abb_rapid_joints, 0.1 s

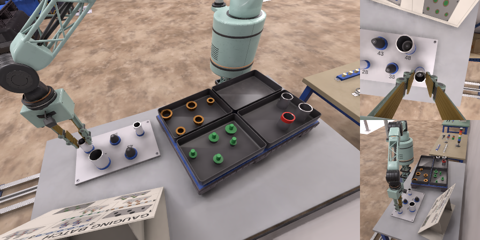R joints 158 73 47 0 60 -68, -959 -397 89, 0 0 -100, -100 0 0, 39. Torso joints 223. Base. Camera -647 -920 666, 16 62 -77, 94 -32 -7
MoveAbsJ [158.2,72.8,46.7,0.1,60.4,-68.4], vmax, fine, tool0;
g_MoveTo 39.4;
Set_torso [223.2];
Set_base [0.0,0.0,0.0];

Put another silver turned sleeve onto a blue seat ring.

MoveAbsJ [158.2,73.0,46.6,0.1,60.3,-68.4], vmax, fine, tool0;
g_MoveTo 53.7;
Set_base [-0.2,0.0,0.0];
